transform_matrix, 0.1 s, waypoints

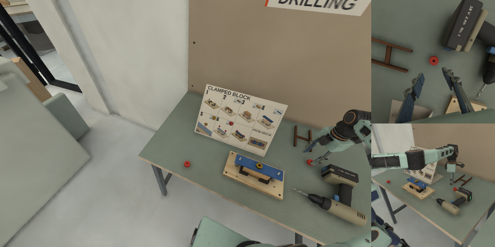R 621 -231 77, 3 2 -100, -85 -52 -4, 57. Base. Head 26 49. Camera -10 169 772, 59 29 -75, 43 -90 0
matrix: 0.525 -0.850 0.029 0.621 -0.851 -0.525 0.024 -0.231 -0.005 -0.037 -0.999 0.077; gripper: 0.057
base: 0.000 0.000 0.000
head: 0.449 0.849

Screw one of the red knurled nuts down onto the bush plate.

matrix: 0.586 -0.810 0.013 0.619 -0.810 -0.586 0.004 -0.239 0.004 -0.012 -1.000 0.071
head: 0.444 0.848
